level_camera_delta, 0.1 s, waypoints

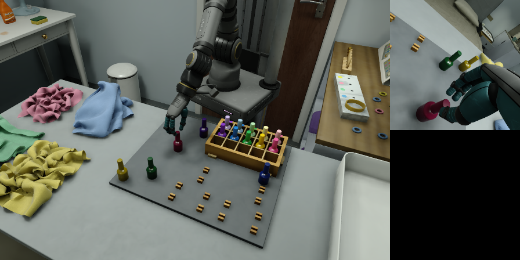R -49 559 679, 0 100 0, -71 0 -71, 19, tips 13 24 105, 20 55 105, 6 56 105. Base. Camera 1439, 1 64 77, 100 -1 0

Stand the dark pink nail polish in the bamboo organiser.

R501514500501500500491t500506500i500495500m500495500 B501500499
